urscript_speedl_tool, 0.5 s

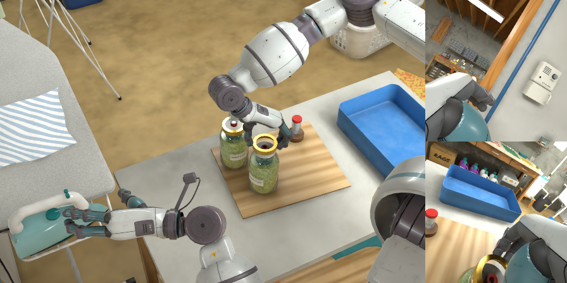R 113 1266 1183, 0 100 1, 100 0 0, 68, tips 21 14 153, 30 102 155, 6 102 155. L -291 1008 758, -73 31 61, 68 31 66, 119, tips 21 14 152, 30 -130 154, 6 -130 154. Base. Camera 1481, -3 73 68, 100 4 0

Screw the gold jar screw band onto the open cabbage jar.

speedl(in_tool([-0.005, 0.000, 0.031, 0.00, 0.00, 0.00]), a=5) # right
rq_move(141) # right
set_thumb([0.000, 0.000, 0.000]) # right
set_index([0.000, 0.000, 0.000]) # right
set_middle([0.000, 0.000, 0.000]) # right
speedl(in_tool([0.000, 0.000, 0.000, 0.00, 0.00, 0.00]), a=5) # left
rq_move(0) # left
set_thumb([0.000, 0.000, 0.000]) # left
set_index([0.000, 0.000, 0.000]) # left
set_middle([0.000, 0.000, 0.000]) # left
set_base([0.000, 0.000, 0.000])
